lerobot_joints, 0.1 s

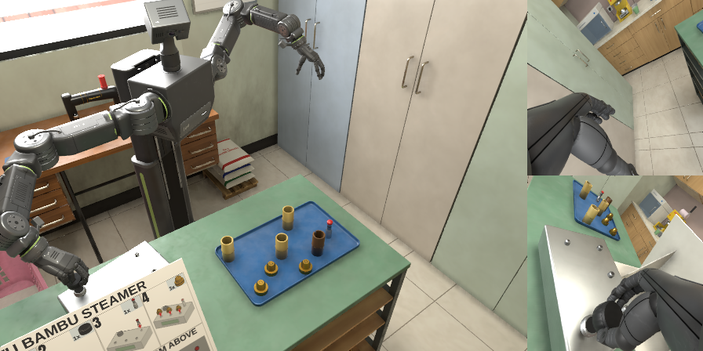R joints 87 121 -93 74 129 -71 -75, 208 -678 133, 2 -1 -100, 94 34 1, 32, tips 11 14 104, 20 58 105, 4 59 105, -9 36 47, -19 35 42. L joints 26 118 -14 122 103 -55 27, 413 389 296, 0 0 -100, -100 0 0, 81, tips 13 10 103, 18 -89 104, 3 -90 105, -11 -90 102, -24 -88 86. Torso joints 730. Base. Camera 915 -991 929, -36 70 -62, 89 45 -2
{"right_j1.pos": 87.2, "right_j2.pos": 120.6, "right_j3.pos": -93.5, "right_j4.pos": 74.2, "right_j5.pos": 129.1, "right_j6.pos": -70.8, "right_j7.pos": -74.8, "right_grip.pos": 40, "right_thumb_x.pos": 11.3, "right_thumb_y.pos": 13.7, "right_thumb_z.pos": 104.2, "right_index_x.pos": 19.7, "right_index_y.pos": 57.8, "right_index_z.pos": 105.1, "right_middle_x.pos": 4.5, "right_middle_y.pos": 58.8, "right_middle_z.pos": 105.1, "right_ring_x.pos": -8.7, "right_ring_y.pos": 36.0, "right_ring_z.pos": 46.9, "right_little_x.pos": -18.5, "right_little_y.pos": 35.1, "right_little_z.pos": 42.4, "left_j1.pos": 26.3, "left_j2.pos": 117.8, "left_j3.pos": -14.5, "left_j4.pos": 121.6, "left_j5.pos": 103.0, "left_j6.pos": -54.7, "left_j7.pos": 26.5, "left_grip.pos": 100, "left_thumb_x.pos": 12.6, "left_thumb_y.pos": 10.4, "left_thumb_z.pos": 103.3, "left_index_x.pos": 17.7, "left_index_y.pos": -89.1, "left_index_z.pos": 104.2, "left_middle_x.pos": 3.3, "left_middle_y.pos": -89.6, "left_middle_z.pos": 105.2, "left_ring_x.pos": -10.6, "left_ring_y.pos": -90.1, "left_ring_z.pos": 102.1, "left_little_x.pos": -23.6, "left_little_y.pos": -87.9, "left_little_z.pos": 85.7, "t1.pos": 729.9, "forward.pos": 0.0, "left.pos": 0.0, "turn_left.pos": 0.0}

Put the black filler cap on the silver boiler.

{"right_j1.pos": 92.0, "right_j2.pos": 124.5, "right_j3.pos": -99.0, "right_j4.pos": 78.5, "right_j5.pos": 129.6, "right_j6.pos": -63.8, "right_j7.pos": -79.9, "right_grip.pos": 21, "right_thumb_x.pos": 13.9, "right_thumb_y.pos": 39.8, "right_thumb_z.pos": 97.3, "right_index_x.pos": 18.1, "right_index_y.pos": 44.9, "right_index_z.pos": 101.2, "right_middle_x.pos": 4.4, "right_middle_y.pos": 45.6, "right_middle_z.pos": 100.0, "right_ring_x.pos": -8.8, "right_ring_y.pos": 36.2, "right_ring_z.pos": 46.8, "right_little_x.pos": -18.1, "right_little_y.pos": 35.1, "right_little_z.pos": 42.8, "left_j1.pos": 26.3, "left_j2.pos": 117.8, "left_j3.pos": -14.4, "left_j4.pos": 121.6, "left_j5.pos": 103.0, "left_j6.pos": -54.7, "left_j7.pos": 26.5, "left_grip.pos": 100, "left_thumb_x.pos": 12.6, "left_thumb_y.pos": 10.4, "left_thumb_z.pos": 103.3, "left_index_x.pos": 17.7, "left_index_y.pos": -89.1, "left_index_z.pos": 104.2, "left_middle_x.pos": 3.3, "left_middle_y.pos": -89.6, "left_middle_z.pos": 105.2, "left_ring_x.pos": -10.6, "left_ring_y.pos": -90.1, "left_ring_z.pos": 102.1, "left_little_x.pos": -23.6, "left_little_y.pos": -87.9, "left_little_z.pos": 85.7, "t1.pos": 729.9, "forward.pos": 0.0, "left.pos": -0.2, "turn_left.pos": 0.0}
